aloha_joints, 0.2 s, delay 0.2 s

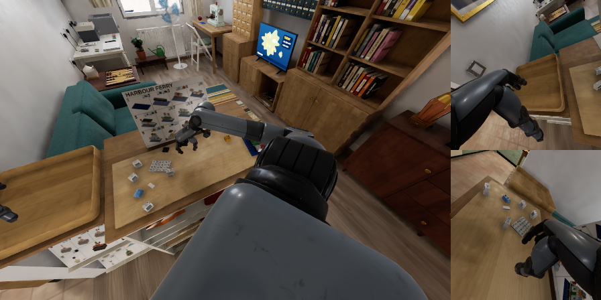R joints -6 57 -2 112 74 -61 -28, 493 -359 93, 0 1 -100, 74 67 1, 29, tips 16 15 123, 26 77 125, 6 44 75, -13 40 67. L joints 48 39 -34 115 35 -100 55, 597 107 312, 0 0 -100, -100 0 0, 96, tips 17 13 122, 29 -106 123, 6 -107 125, -18 -107 121. Torso joints 758. Base. Head -58 51. Camera 91 -65 657, 34 -53 -78, -85 -53 0
[0.830, 0.680, -0.601, 2.012, 0.608, -1.739, 0.962, 1.00, 0.017, 0.013, 0.122, 0.029, -0.106, 0.123, 0.006, -0.107, 0.125, -0.018, -0.107, 0.121, -0.103, 0.995, -0.029, 1.953, 1.288, -1.072, -0.493, 0.30, 0.016, 0.015, 0.123, 0.026, 0.077, 0.125, 0.006, 0.044, 0.075, -0.013, 0.040, 0.067, 0.758, 0.000, 0.000, 0.000, -1.007, 0.888]

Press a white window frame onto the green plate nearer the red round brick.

[0.830, 0.680, -0.600, 2.013, 0.608, -1.740, 0.962, 1.00, 0.017, 0.013, 0.122, 0.029, -0.106, 0.123, 0.006, -0.107, 0.125, -0.018, -0.107, 0.121, 0.023, 0.903, -0.238, 2.026, 1.056, -1.050, -0.271, 0.30, 0.016, 0.015, 0.123, 0.027, 0.077, 0.125, 0.006, 0.044, 0.075, -0.013, 0.040, 0.067, 0.758, 0.000, 0.000, 0.000, -1.007, 0.888]
